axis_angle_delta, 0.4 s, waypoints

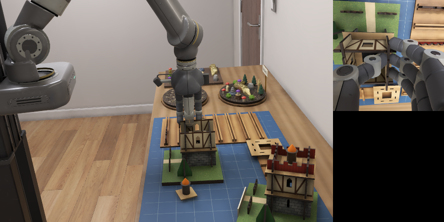R 526 -79 147, 1 9 -100, 16 98 9, 0, tips 0 -12 175, 30 9 178, 0 9 178, -30 9 178. Base. Camera 357 -1173 624, 8 92 -37, 99 -12 -8

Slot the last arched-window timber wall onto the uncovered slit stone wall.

position: 0.0 0.0 -1.0; rotation: -0.60 -0.79 -0.13 0.5; thumb: 0.0 1.5 -0.7; index: 0.0 -0.8 -0.3; middle: 0.0 -1.0 -0.4; ring: 0.0 -0.7 -0.3
base: 0.0 0.0 0.0
